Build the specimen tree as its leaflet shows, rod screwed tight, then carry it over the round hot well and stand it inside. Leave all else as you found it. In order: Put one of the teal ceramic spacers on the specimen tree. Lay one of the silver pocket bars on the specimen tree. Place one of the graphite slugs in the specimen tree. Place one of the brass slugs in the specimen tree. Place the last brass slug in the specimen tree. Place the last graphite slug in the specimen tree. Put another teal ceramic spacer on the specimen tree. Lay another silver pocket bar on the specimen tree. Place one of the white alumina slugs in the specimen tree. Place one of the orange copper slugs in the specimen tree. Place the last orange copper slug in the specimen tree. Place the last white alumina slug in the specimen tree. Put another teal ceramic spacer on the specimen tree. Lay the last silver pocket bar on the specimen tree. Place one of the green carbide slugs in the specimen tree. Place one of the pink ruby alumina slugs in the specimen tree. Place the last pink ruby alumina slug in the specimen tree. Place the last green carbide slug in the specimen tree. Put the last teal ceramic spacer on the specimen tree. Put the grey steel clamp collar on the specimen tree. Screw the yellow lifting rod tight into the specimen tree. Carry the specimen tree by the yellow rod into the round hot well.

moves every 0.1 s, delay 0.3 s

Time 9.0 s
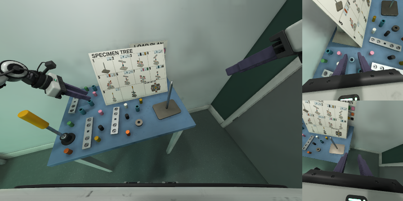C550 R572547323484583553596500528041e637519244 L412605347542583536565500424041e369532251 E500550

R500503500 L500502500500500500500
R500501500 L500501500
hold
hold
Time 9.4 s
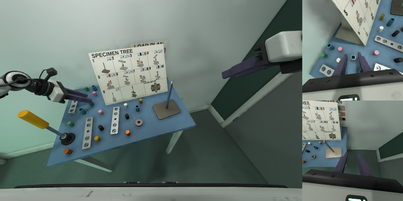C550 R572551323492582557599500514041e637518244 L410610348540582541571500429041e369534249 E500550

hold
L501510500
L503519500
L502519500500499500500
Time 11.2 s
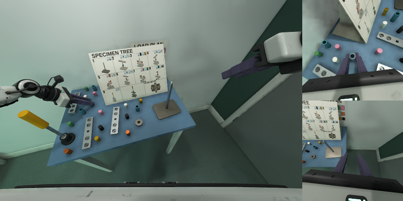C550 R572551323492582557599500514041e637519244 L411619348540582541572500430024e370536251 E500550

L500488500
L507481499
L518478498
L530475497e500490501
Re500497499 L542474495500501500500e502488505
L549474495
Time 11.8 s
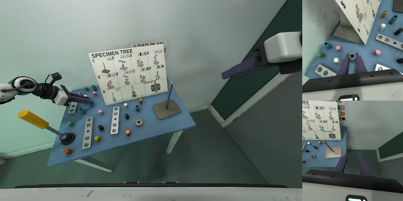C550 R572551323492582557599500514041e637519244 L412614347540582541572500430024e369535250 E500550

L551474495
L551474495
L552475496
L552475497500501499500e514485525
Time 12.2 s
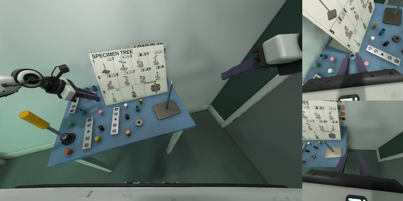C550 R572552323492582557599500514041e637518244 L429604346540582541571501430024e370531252 E500550

L551474497
L550474496
L551474497
L551474498500501500500
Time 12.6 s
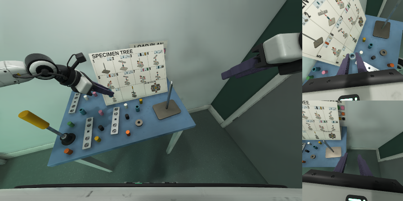C550 R572551323492582557599500514041e637518244 L452592344540582541571500429024e374526261 E500550

L551474497e530479528
L551474497500501499500e533478526
L552475497
L551476498
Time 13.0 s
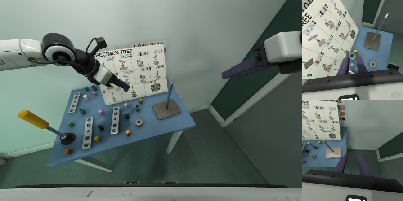C550 R572551323492582557599500514041e637518244 L475580342541582540570500429024e385518274 E500550

L552476498
L552478497
L551481496500501500500e545482514
L546486496
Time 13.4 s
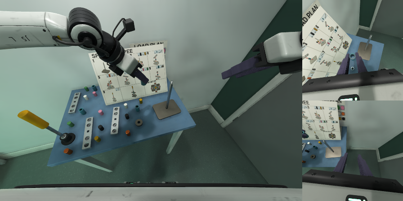C550 R572551323492582557599500514041e637518244 L498569341541582540570500428024e401509286 E500550

L537492497
L525498499
L512503499
L504504499
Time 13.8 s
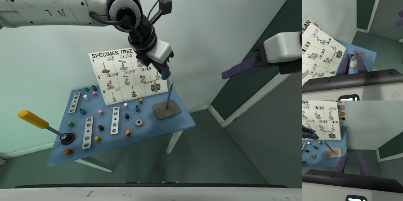C550 R572551323492582557599500514041e637518244 L520561339541582539569500428024e420502292 E500550

L501503500
hold
hold
hold
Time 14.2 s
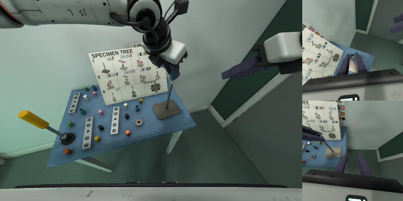C550 R572551323492582557599500514041e637518244 L527561339542582540569500428024e426502294 E500550

L499504500
L500508501
L500511501
L500513500
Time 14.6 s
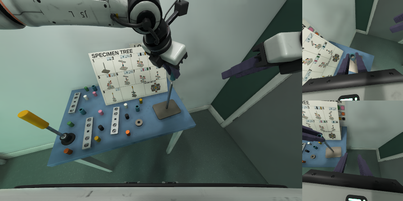C550 R572551323492582557599500514041e637518244 L527562339542582540569500428024e427502294 E500550

L500513499
L500512500
L500516500
L500521500
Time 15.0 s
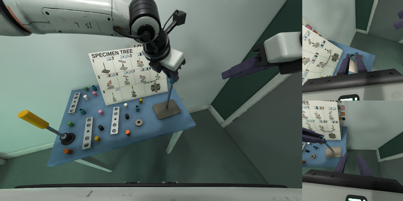C550 R572551323492582557599500514041e637518244 L527567339542582539569500428024e427504295 E500550

L500528500
L500532500
L500535500e503514505
L500537500e504515505
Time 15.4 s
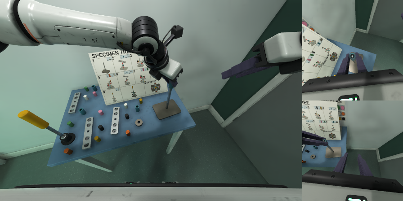C550 R572551323492582557599500514041e637518244 L527575339542582539569500428024e427507296 E500550

L500537500e504517505
L500537500
L500536500
L500534500
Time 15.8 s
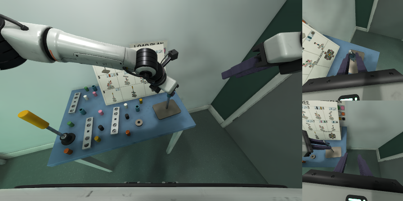C550 R572551323492582557599500514041e637518244 L527591339542582539569500428024e428514299 E500550

L500530500
L500527500
L500521500e502511501
L500516500e504508501
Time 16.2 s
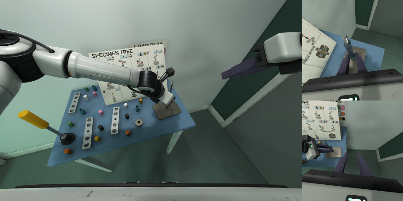C550 R572551323492582557599500514041e637518244 L527607339542582539569500428024e430523301 E500550

L500510500
L500505500
L500503500
hold
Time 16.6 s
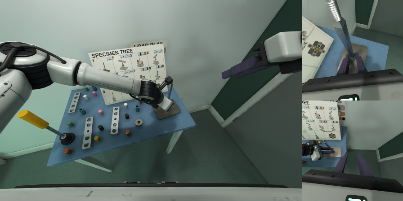C550 R572551323492582557599500514041e637518244 L527616339542582539569500428024e431529301 E500550

hold
hold
L500500500500500500528
hold
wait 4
